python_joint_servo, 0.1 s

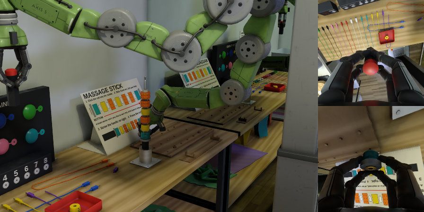R joints 4 9 -3 78 148 58 102, 607 -287 811, 56 -26 -78, 42 91 0, 32, tips 18 -24 146, 18 24 146, -18 5 146, -18 -6 145. L joints 27 42 56 19 109 160 153, 586 451 1189, 0 -1 -100, -33 -94 0, 0, tips 18 7 146, 18 -7 146, -18 -9 145, -18 6 145. Torso joints 815. Base. Camera -235 1155 1414, 45 -85 -28, -88 -47 0
right.servo_j([0.065, 0.164, -0.047, 1.366, 2.576, 1.013, 1.787])
right.gripper.move(0.032)
right.move_thumb(0.018, -0.024, 0.146)
right.move_index(0.018, 0.024, 0.146)
right.move_middle(-0.018, 0.005, 0.146)
right.move_ring(-0.018, -0.006, 0.145)
left.servo_j([0.468, 0.733, 0.976, 0.337, 1.910, 2.799, 2.669])
left.gripper.move(0.000)
left.move_thumb(0.018, 0.007, 0.146)
left.move_index(0.018, -0.007, 0.146)
left.move_middle(-0.018, -0.009, 0.145)
left.move_ring(-0.018, 0.006, 0.145)
torso.move(0.815)
base.move(0.000, 0.000, 0.000)

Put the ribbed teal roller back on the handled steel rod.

right.servo_j([0.055, 0.089, 0.034, 1.525, 2.552, 1.192, 1.671])
right.gripper.move(0.017)
right.move_thumb(0.018, -0.015, 0.144)
right.move_index(0.018, 0.011, 0.142)
right.move_middle(-0.018, -0.006, 0.140)
right.move_ring(-0.018, 0.005, 0.140)
left.move_thumb(0.017, -0.003, 0.141)
left.move_index(0.024, 0.008, 0.138)
left.move_middle(-0.012, 0.005, 0.138)
left.move_ring(-0.014, -0.010, 0.137)
